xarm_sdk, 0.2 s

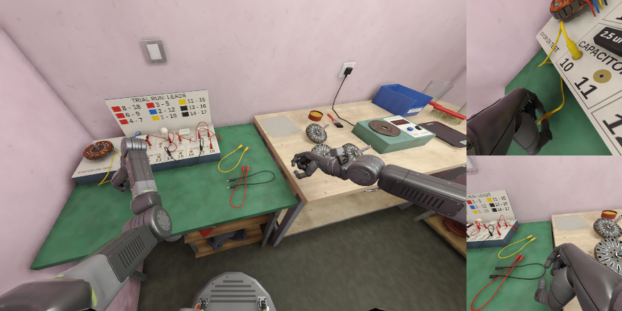R 461 -231 988, 3 67 -74, 100 -4 0, 11, tips 18 28 106, 17 66 108, 7 43 75, -10 40 66, -21 39 60. L 456 442 869, -13 -14 -98, 34 -94 9, 0, tips 18 -35 106, 19 -57 108, 7 -44 65, -9 -40 58, -21 -40 53. Base. Head 0 45. Camera 76 -1 1458, 70 0 -71, 0 -100 0
right.set_servo_cartesian([460.6, -231.0, 988.3, 179.9, -42.0, 87.9])
right.set_gripper_position(97)
right.move_thumb(17.6, 28.5, 106.2)
right.move_index(17.4, 65.6, 107.8)
right.move_middle(6.5, 43.2, 74.6)
right.move_ring(-10.0, 40.2, 66.2)
right.move_little(-21.5, 39.0, 59.9)
left.set_servo_cartesian([456.3, 441.8, 868.6, 174.8, 9.6, 18.9])
left.set_gripper_position(4)
left.move_thumb(17.6, -34.9, 106.0)
left.move_index(18.9, -57.0, 107.9)
left.move_middle(6.5, -43.7, 65.3)
left.move_ring(-9.5, -40.2, 58.0)
left.move_little(-21.1, -39.6, 52.5)
base.move(0.0, 0.0, 0.0)
head.move(0.0, 44.9)

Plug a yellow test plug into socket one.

right.set_servo_cartesian([460.4, -231.4, 988.2, 179.9, -42.0, 88.0])
right.set_gripper_position(102)
right.move_thumb(17.9, 27.8, 106.2)
right.move_index(17.3, 65.9, 107.6)
right.move_middle(6.0, 43.3, 74.4)
right.move_ring(-10.1, 40.3, 66.6)
right.move_little(-20.9, 39.0, 59.7)
left.set_servo_cartesian([432.4, 415.5, 873.0, 174.6, 10.3, 27.3])
left.set_gripper_position(0)
left.move_thumb(18.6, -39.9, 104.0)
left.move_index(19.9, -52.0, 104.9)
left.move_middle(6.5, -44.7, 63.3)
left.move_ring(-9.6, -40.1, 58.0)
left.move_little(-20.9, -40.3, 51.8)
base.move(0.0, 0.1, 0.0)
head.move(-0.1, 44.9)
